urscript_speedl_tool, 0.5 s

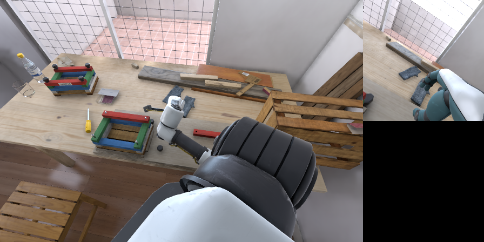R -51 623 522, -10 95 28, 17 -26 95, 49, tips 15 15 124, 24 79 125, 7 79 125, -10 40 66, -21 39 60. Base. Head -51 54. Camera 793, 0 81 59, 100 0 0

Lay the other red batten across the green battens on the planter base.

speedl(in_tool([-0.239, -0.035, 0.022, 0.23, -0.41, -0.04]), a=5)
rq_move(125)
set_thumb([0.000, 0.000, 0.000])
set_index([0.000, 0.000, 0.000])
set_middle([0.000, 0.000, 0.000])
set_ring([0.000, 0.000, 0.000])
set_little([0.000, 0.000, 0.000])
set_base([0.000, 0.000, 0.000])
set_head([0.00, 0.00])
